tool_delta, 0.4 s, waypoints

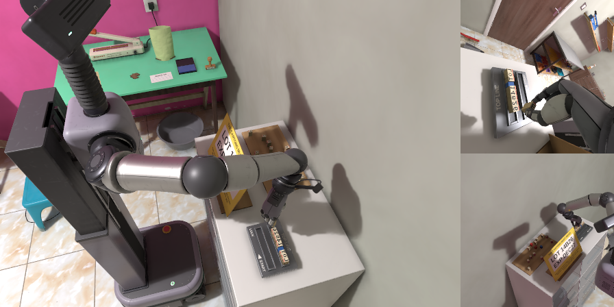R 111 805 418, 1 100 1, -61 1 -80, 4, tips 13 27 104, 14 51 105, 6 38 53, -9 36 47. Base. Camera 899, -1 76 65, 100 2 0

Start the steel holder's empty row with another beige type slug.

R544572507499500562496t501509497i501491497m500499501r500500500 B500500500
